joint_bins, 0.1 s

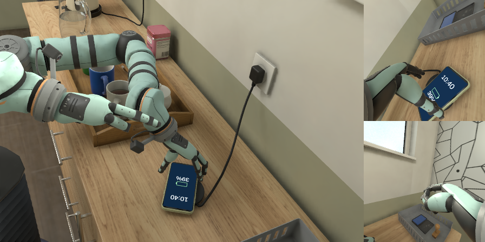R joints 158 56 -106 117 -144 71 -57, 569 19 1122, 52 54 -66, 85 -36 38, 0, tips 27 65 79, 24 92 102, 4 34 54. L joints 95 64 -64 106 89 -101 108, 625 181 869, 0 0 -100, -98 -20 0, 81, tips 12 9 104, 18 -87 105, 3 -88 105. Torso joints 107. Camera 754 -374 1490, -20 75 -63, 94 33 10

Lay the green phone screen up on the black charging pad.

128 128 128 128 128 128 128 0 128 128 128 128 128 128 128 128 128 135 132 129 133 139 121 133 255 129 128 128 128 128 128 128 128 128 128
